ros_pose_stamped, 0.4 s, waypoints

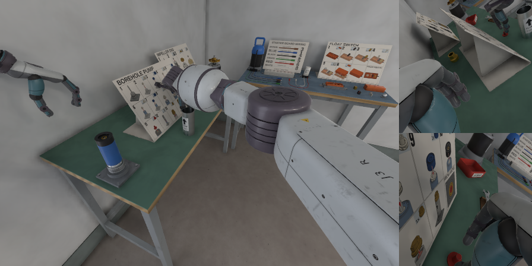R 1024 120 46, 3 -1 -100, 92 -40 3, 17, tips 21 31 153, 23 84 154, 9 54 93. L 758 543 209, -1 0 -100, -91 42 1, 70, tips 21 -13 153, 33 -103 155, 9 -103 155. Base. Camera 252 6 494, 80 6 -60, 7 -100 0
right_pose: {position: {x: 1.0244, y: 0.1204, z: 0.0458}, orientation: {x: 0.836, y: 0.549, z: 0.009, w: 0.014}}
right_gripper: {position: 0.0173}
right_thumb: {thumb_x: 0.0214, thumb_y: 0.0312, thumb_z: 0.1531}
right_index: {index_x: 0.0230, index_y: 0.0837, index_z: 0.1545}
right_middle: {middle_x: 0.0086, middle_y: 0.0542, middle_z: 0.0931}
left_pose: {position: {x: 0.7579, y: 0.5429, z: 0.2087}, orientation: {x: 0.541, y: -0.841, z: -0.004, w: 0.003}}
left_gripper: {position: 0.0696}
left_thumb: {thumb_x: 0.0214, thumb_y: -0.0131, thumb_z: 0.1532}
left_index: {index_x: 0.0334, index_y: -0.1028, index_z: 0.1548}
left_middle: {middle_x: 0.0095, middle_y: -0.1033, middle_z: 0.1550}
base: {forward: 0.0000, left: 0.0000, turn_left: 0.000}

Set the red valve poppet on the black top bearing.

right_pose: {position: {x: 1.0221, y: 0.1209, z: 0.0265}, orientation: {x: 0.836, y: 0.549, z: 0.009, w: 0.014}}
right_gripper: {position: 0.0090}
right_thumb: {thumb_x: 0.0215, thumb_y: 0.0380, thumb_z: 0.1531}
right_index: {index_x: 0.0231, index_y: 0.0783, index_z: 0.1545}
right_middle: {middle_x: 0.0077, middle_y: 0.0542, middle_z: 0.0927}
left_pose: {position: {x: 0.7580, y: 0.5429, z: 0.2085}, orientation: {x: 0.541, y: -0.841, z: -0.005, w: 0.004}}
left_gripper: {position: 0.0693}
left_thumb: {thumb_x: 0.0215, thumb_y: -0.0133, thumb_z: 0.1539}
left_index: {index_x: 0.0334, index_y: -0.1030, index_z: 0.1548}
left_middle: {middle_x: 0.0095, middle_y: -0.1035, middle_z: 0.1550}
